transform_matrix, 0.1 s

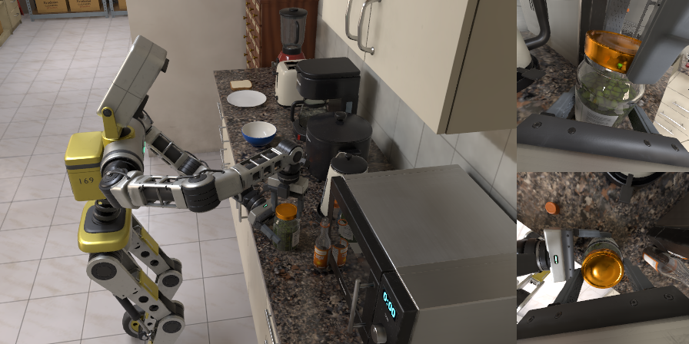R 533 -268 136, 0 0 -100, 81 -58 0, 70. L 535 -270 48, 56 -76 -32, -80 -60 1, 83. Camera 252 -1388 1042, 14 82 -55, 99 -17 0
right matrix: 0.582 0.813 -0.001 0.533 0.813 -0.582 -0.001 -0.268 -0.002 -0.001 -1.000 0.136; gripper: 0.070
left matrix: 0.197 -0.803 0.563 0.535 -0.249 -0.596 -0.763 -0.270 0.948 0.010 -0.318 0.048; gripper: 0.083

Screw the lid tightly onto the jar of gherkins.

right matrix: 0.896 0.445 -0.002 0.535 0.445 -0.896 0.000 -0.267 -0.002 -0.001 -1.000 0.134; gripper: 0.060
left matrix: 0.191 -0.803 0.565 0.534 -0.254 -0.597 -0.761 -0.270 0.948 0.001 -0.318 0.047; gripper: 0.073
